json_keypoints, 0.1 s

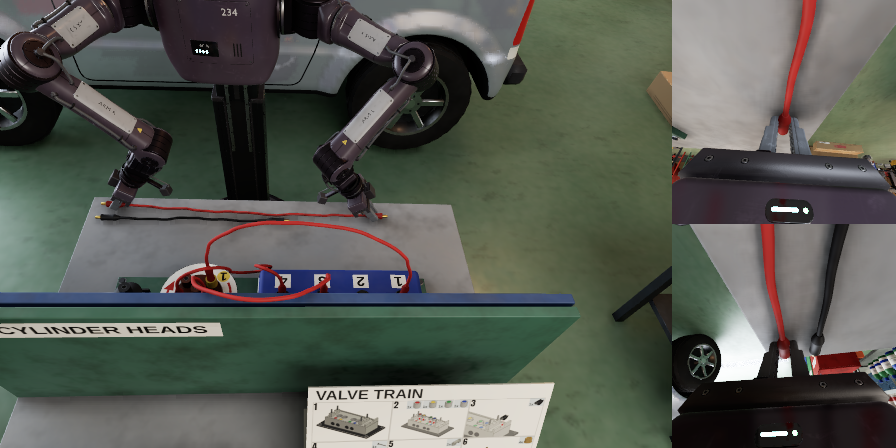R 323 -300 17, -1 -56 -83, 100 -4 1, 15. L 344 417 17, 1 56 -83, -100 0 -1, 15. Base. Camera 1160 192 1001, -62 9 -78, 4 100 8
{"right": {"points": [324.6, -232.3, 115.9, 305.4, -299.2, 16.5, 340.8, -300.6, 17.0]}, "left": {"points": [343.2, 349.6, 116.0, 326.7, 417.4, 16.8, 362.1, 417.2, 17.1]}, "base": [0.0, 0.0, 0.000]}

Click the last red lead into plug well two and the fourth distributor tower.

{"right": {"points": [323.8, -233.6, 136.8, 314.0, -293.9, 33.0, 334.2, -295.8, 34.2]}, "left": {"points": [341.4, 355.0, 136.7, 335.1, 415.1, 32.6, 355.3, 416.2, 33.9]}, "base": [0.1, 0.1, 0.000]}
